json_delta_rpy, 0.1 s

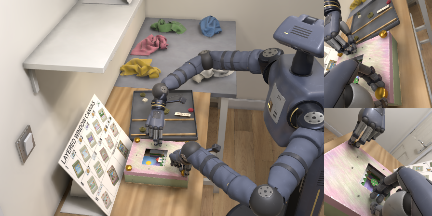R 566 -77 85, 7 26 -96, 21 94 27, 3, tips 15 38 123, 24 56 125, 6 56 126, -10 40 66, -21 39 60. L 478 106 85, 0 1 -100, -22 98 1, 18, tips 15 -31 124, 24 -64 125, 6 -64 124, -10 -41 57, -22 -41 52. Base. Camera 624 1170 1165, -5 -81 -59, -100 7 -2

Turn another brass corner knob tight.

{"right": {"grip": 0.26}, "left": {"rotation": {"roll": 0.0, "pitch": -0.1, "yaw": -8.5}, "grip": 0.03, "ring": {"ring_x": -0.1, "ring_y": -1.0, "ring_z": -1.0}, "little": {"little_x": -0.5, "little_y": -1.3, "little_z": -1.1}}}
